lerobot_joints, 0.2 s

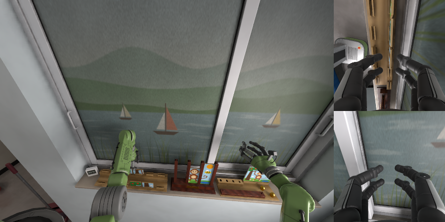R joints 23 -8 52 70 80 -55 49, 701 -274 1265, 94 33 0, 33 -94 0, 25, tips 19 -21 146, 18 20 146, -18 20 146, -18 -20 147. L joints 22 8 68 29 135 128 -56, 554 389 1050, 4 0 -100, 98 20 4, 31, tips 19 24 147, 18 -23 147, -18 -23 147, -18 23 147. Torso joints 847. Base. Camera 122 26 1724, 86 25 -45, 28 -96 0
{"right_j1.pos": 22.7, "right_j2.pos": -7.6, "right_j3.pos": 51.9, "right_j4.pos": 70.4, "right_j5.pos": 79.9, "right_j6.pos": -55.5, "right_j7.pos": 49.1, "right_grip.pos": 20, "right_thumb_x.pos": 18.6, "right_thumb_y.pos": -20.6, "right_thumb_z.pos": 146.1, "right_index_x.pos": 18.4, "right_index_y.pos": 20.1, "right_index_z.pos": 146.1, "right_middle_x.pos": -18.4, "right_middle_y.pos": 19.9, "right_middle_z.pos": 146.2, "right_ring_x.pos": -18.4, "right_ring_y.pos": -20.2, "right_ring_z.pos": 146.5, "left_j1.pos": 22.5, "left_j2.pos": 7.5, "left_j3.pos": 68.4, "left_j4.pos": 28.7, "left_j5.pos": 135.2, "left_j6.pos": 128.0, "left_j7.pos": -56.3, "left_grip.pos": 25, "left_thumb_x.pos": 18.5, "left_thumb_y.pos": 23.7, "left_thumb_z.pos": 146.9, "left_index_x.pos": 18.4, "left_index_y.pos": -23.4, "left_index_z.pos": 147.1, "left_middle_x.pos": -18.4, "left_middle_y.pos": -23.3, "left_middle_z.pos": 146.8, "left_ring_x.pos": -18.4, "left_ring_y.pos": 23.1, "left_ring_z.pos": 146.9, "t1.pos": 847.3, "forward.pos": 0.0, "left.pos": 0.0, "turn_left.pos": 0.0}

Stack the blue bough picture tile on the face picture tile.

{"right_j1.pos": 22.8, "right_j2.pos": -7.6, "right_j3.pos": 51.9, "right_j4.pos": 70.4, "right_j5.pos": 79.9, "right_j6.pos": -55.4, "right_j7.pos": 49.1, "right_grip.pos": 19, "right_thumb_x.pos": 18.6, "right_thumb_y.pos": -20.7, "right_thumb_z.pos": 146.1, "right_index_x.pos": 18.4, "right_index_y.pos": 20.2, "right_index_z.pos": 146.1, "right_middle_x.pos": -18.4, "right_middle_y.pos": 20.0, "right_middle_z.pos": 146.2, "right_ring_x.pos": -18.4, "right_ring_y.pos": -20.3, "right_ring_z.pos": 146.5, "left_j1.pos": 26.5, "left_j2.pos": 11.7, "left_j3.pos": 61.7, "left_j4.pos": 27.7, "left_j5.pos": 138.2, "left_j6.pos": 122.6, "left_j7.pos": -57.1, "left_grip.pos": 25, "left_thumb_x.pos": 18.6, "left_thumb_y.pos": 23.8, "left_thumb_z.pos": 146.9, "left_index_x.pos": 18.4, "left_index_y.pos": -23.5, "left_index_z.pos": 147.1, "left_middle_x.pos": -18.4, "left_middle_y.pos": -23.4, "left_middle_z.pos": 146.7, "left_ring_x.pos": -18.4, "left_ring_y.pos": 23.2, "left_ring_z.pos": 146.9, "t1.pos": 847.4, "forward.pos": -0.1, "left.pos": 0.0, "turn_left.pos": 0.0}
